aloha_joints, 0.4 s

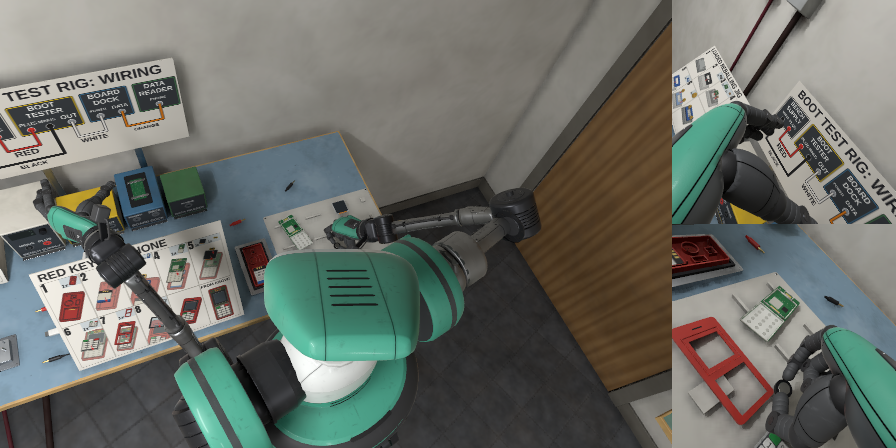R joints 84 89 -130 123 16 -21 71, 331 -291 30, -2 13 -99, 98 21 1, 7, tips 18 31 107, 18 61 108, 6 45 63, -10 43 56, -22 42 51. L joints 27 -8 5 133 -11 -77 73, 540 239 460, 86 -44 -27, -47 -88 -4, 96, tips 15 12 123, 21 -106 124, 4 -106 125, -13 -107 122, -28 -104 102. Torso joints 340. Base. Camera -147 215 1326, 36 -36 -86, -56 -82 11
[0.466, -0.147, 0.093, 2.325, -0.193, -1.338, 1.279, 1.00, 0.015, 0.012, 0.123, 0.021, -0.106, 0.124, 0.004, -0.106, 0.125, -0.013, -0.107, 0.122, -0.028, -0.104, 0.102, 1.464, 1.556, -2.263, 2.152, 0.286, -0.366, 1.245, 0.07, 0.018, 0.031, 0.107, 0.018, 0.061, 0.108, 0.006, 0.045, 0.063, -0.010, 0.043, 0.056, -0.022, 0.042, 0.051, 0.340, 0.000, 0.000, 0.000]

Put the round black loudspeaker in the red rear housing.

[0.459, -0.147, 0.095, 2.325, -0.190, -1.332, 1.279, 1.00, 0.015, 0.012, 0.123, 0.021, -0.106, 0.124, 0.004, -0.106, 0.125, -0.013, -0.107, 0.122, -0.028, -0.104, 0.102, 1.276, 1.154, -2.031, 2.144, 0.191, -0.756, 1.630, 0.00, 0.018, 0.037, 0.103, 0.019, 0.054, 0.105, 0.006, 0.045, 0.062, -0.010, 0.044, 0.056, -0.021, 0.042, 0.051, 0.342, 0.000, 0.000, 0.000]
